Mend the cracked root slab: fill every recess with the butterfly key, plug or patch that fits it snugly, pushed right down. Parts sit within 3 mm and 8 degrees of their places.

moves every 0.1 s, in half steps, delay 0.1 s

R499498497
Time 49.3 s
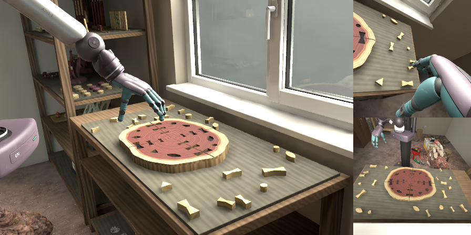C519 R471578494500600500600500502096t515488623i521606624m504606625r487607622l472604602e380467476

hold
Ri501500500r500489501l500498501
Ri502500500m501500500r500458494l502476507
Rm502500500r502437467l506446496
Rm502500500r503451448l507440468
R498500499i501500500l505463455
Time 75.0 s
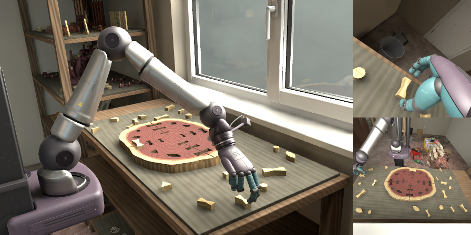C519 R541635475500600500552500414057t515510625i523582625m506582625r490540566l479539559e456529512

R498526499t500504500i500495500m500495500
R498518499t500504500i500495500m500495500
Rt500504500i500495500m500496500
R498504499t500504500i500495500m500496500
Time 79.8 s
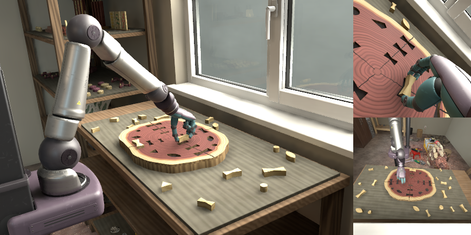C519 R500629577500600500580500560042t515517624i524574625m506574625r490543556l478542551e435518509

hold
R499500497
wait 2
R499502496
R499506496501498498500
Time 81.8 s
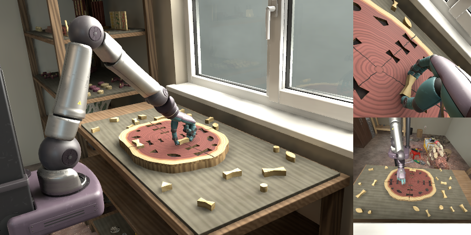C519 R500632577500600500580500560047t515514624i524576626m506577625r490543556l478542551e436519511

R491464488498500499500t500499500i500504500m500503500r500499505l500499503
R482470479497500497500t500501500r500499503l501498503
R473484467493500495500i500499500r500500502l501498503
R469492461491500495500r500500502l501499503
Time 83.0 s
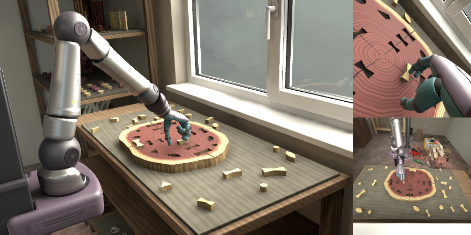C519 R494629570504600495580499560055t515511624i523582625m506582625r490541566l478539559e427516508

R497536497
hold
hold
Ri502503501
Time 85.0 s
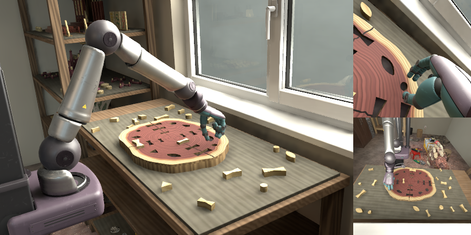C519 R534626567501600496588501547032t515523624i524570625m506571625r490541566l478539560e452525508

R636498487504516499500
R636498487504516499500
R636498487504516499500
R636500487503516499500
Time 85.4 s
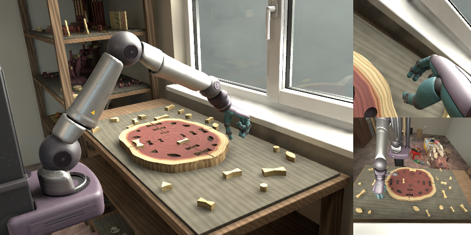C519 R553626566501600498592500540032t515523624i524570625m506571625r490541566l478539560e462532508

R634502488503516499500
R627504488503514499500
R612508489503514499500
R595516489503512499500
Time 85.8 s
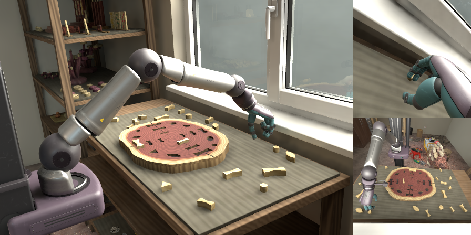C519 R575626564500600499595501532032t515523624i524570625m506571625r490541566l478539560e476545510

R570522493503508499500
R547528493
R527526497
R511522498500502500500
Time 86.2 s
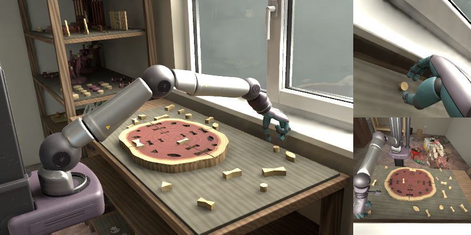C519 R587630563500600500596500528032t515523624i524570625m506571625r490541566l478539560e484558512

hold
R501506498
hold
hold
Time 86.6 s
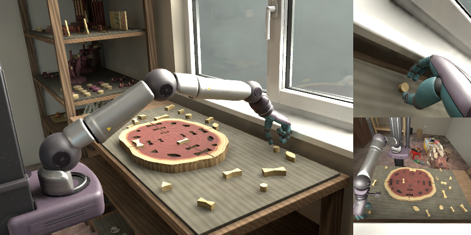C519 R588633563500600500596500527032t515523624i524570625m506571625r490541566l478539560e485561513

hold
hold
R498510499
R496520499
R496530499
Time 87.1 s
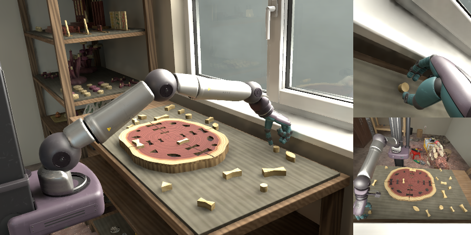C519 R588634563500600500596500527032t515523624i524570625m506571625r490541566l478539560e485561513

R498530499
R498524499
R498516499
R498508499
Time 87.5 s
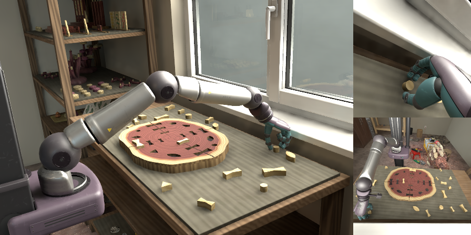C519 R588638563500600500596501527032t515523624i524570625m506571625r490541566l478539560e486562513

hold
hold
hold
Rt501507500i497493500m498493500
Rt501511500m498491500
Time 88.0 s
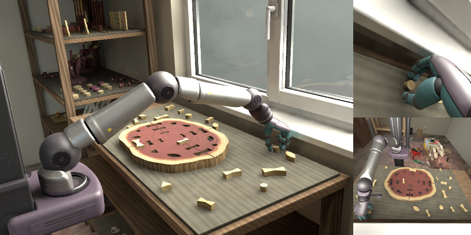C519 R588639563500600500596500527032t515523624i524570625m506571625r490541566l478539560e486563514

hold
hold
Rt500505500i500498500
Rt500507499i500497500m499497499
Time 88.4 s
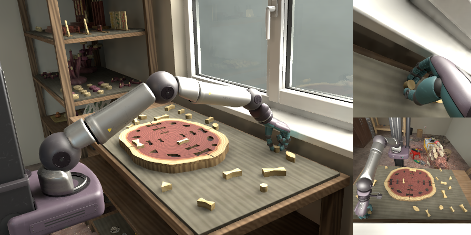C519 R588639563500600500596500527017t516531625i521565625m504563626r490541566l478539560e486563514

Rt500509498i501496500
Rt500510497i501495499m499495499
Ri500494499m501495499
Rt499510496i499493497m502494498
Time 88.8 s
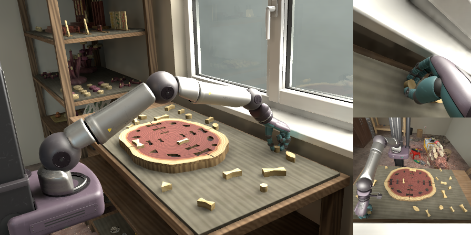C519 R588639563500600500596500527015t516534625i522564626m503563626r490541566l478539560e486563514

hold
hold
Rt498502500i499500500m500500499
Ri498501501m499500499
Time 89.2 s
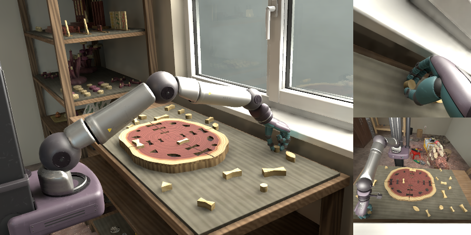C519 R588639563500600500596500527014t515533624i522563625m504562626r490541566l478539560e486563514

R499486497t498504500
R499462497t499506499i498498500m499498499
R494438498t500508499i500496499m500496499
R485420499t501509498i501494499m501494499
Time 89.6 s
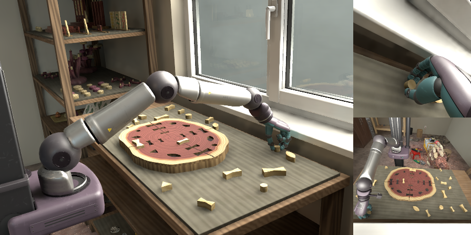C519 R588637563500600500596500527016t513533625i519565626m503564625r490541566l478539560e485561513

R468424501
R446440504
R417462507498500499500t500501499i500499499m501499499
R393480509t500502497m501498498
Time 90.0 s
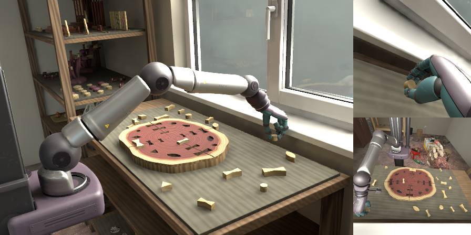C519 R584626564500600500596500527015t514533625i521564626m504563626r490541566l478539560e482554512

R376492509t500504496i500500498
R367496510498500499500t501507496i500499498m501497498e414416503
R363498509t501508497i500497498m500496498
R363498511496500499500t501509499i500496500m500495499
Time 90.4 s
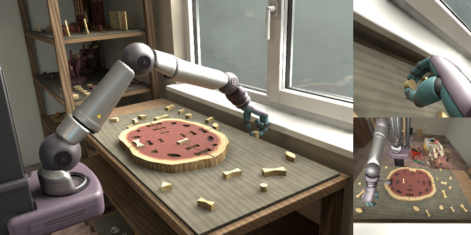C519 R565624565501600499596500527016t514533623i521565625m505563625r490541566l478539560e469539513

R365502509
R374504508496498501500
R387508507
R407514505
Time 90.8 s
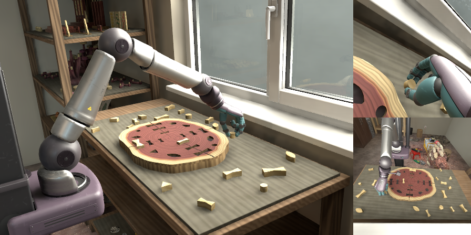C519 R543624567502600497596499527015t515533624i521565625m504563625r490541566l478539560e453528514

R428518504
R451522502
R470520500
R485518499
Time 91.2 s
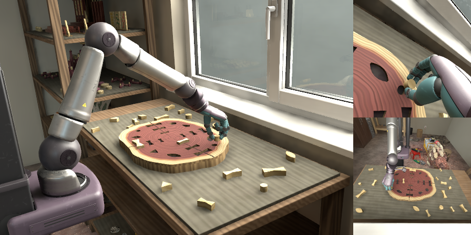C519 R530627568501600496596500528015t515533624i521565625m504563625r490541566l478539560e445525516

R494512498
hold
hold
hold
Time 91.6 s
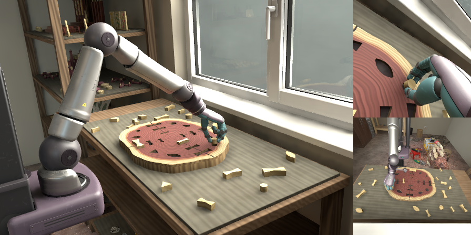C519 R529629568501600496596500528015t515533624i521565625m504563625r490541566l478539560e445525517

hold
hold
R501498498
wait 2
R499500496502506494500
R498502493505510491500
R498504495
